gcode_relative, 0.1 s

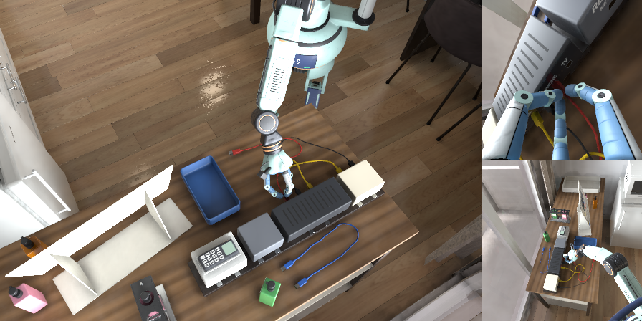R 704 86 58, 48 44 -76, -48 -59 -65, 9, tips 0 -7 141, 14 7 145, -14 5 145. Base. Camera 1274 104 1190, -49 -14 -86, -28 96 0

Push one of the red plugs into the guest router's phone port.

G91 G1 X-7.8 Y-7.3 Z9.0 A-0.1 B0.4 C-0.6 S24.6
M100 (thumb) 0.0 -11.7 2.9
M100 (index) 7.8 4.8 0.9
M100 (middle) -8.2 4.9 0.9
